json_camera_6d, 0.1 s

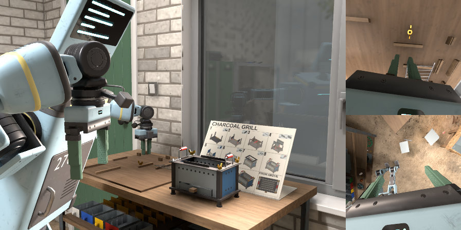R -165 100 698, 1 99 11, -20 11 -97, 110. L -138 192 1802, 0 99 10, 79 -6 62, 23. Base. Camera 482, 0 -99 -11
{"right": {"position": [-0.165, 0.100, 0.698], "rotation": [0.979, 0.012, -0.204, -0.204, 0.108, -0.973], "gripper": 0.110}, "left": {"position": [-0.138, 0.192, 1.802], "rotation": [-0.618, -0.083, 0.782, 0.786, -0.060, 0.615], "gripper": 0.023}, "base": [0.000, 0.000, 0.000]}

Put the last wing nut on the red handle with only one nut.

{"right": {"position": [-0.164, 0.100, 0.699], "rotation": [0.979, 0.013, -0.204, -0.205, 0.108, -0.973], "gripper": 0.110}, "left": {"position": [-0.158, 0.202, 1.838], "rotation": [-0.703, -0.079, 0.707, 0.711, -0.075, 0.699], "gripper": 0.023}, "base": [0.000, 0.000, 0.000]}
